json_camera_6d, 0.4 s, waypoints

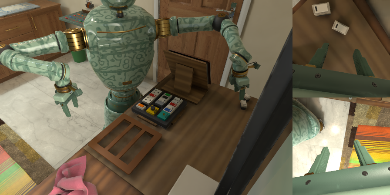R -351 57 922, 1 77 64, -27 62 -74, 57. L 473 -21 995, 26 74 62, 2 64 -77, 57. Base. Camera 740, -1 -77 -64
{"right": {"position": [-0.351, 0.057, 0.922], "rotation": [0.963, 0.161, -0.216, -0.269, 0.616, -0.740], "gripper": 0.057}, "left": {"position": [0.473, -0.021, 0.995], "rotation": [0.965, -0.212, -0.154, 0.017, 0.636, -0.771], "gripper": 0.057}, "base": [0.000, 0.000, 0.000]}

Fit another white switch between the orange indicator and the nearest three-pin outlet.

{"right": {"position": [-0.351, 0.057, 0.922], "rotation": [0.963, 0.162, -0.215, -0.269, 0.616, -0.740], "gripper": 0.057}, "left": {"position": [0.524, -0.003, 1.025], "rotation": [0.944, -0.085, -0.319, -0.199, 0.626, -0.754], "gripper": 0.057}, "base": [0.000, 0.000, 0.000]}
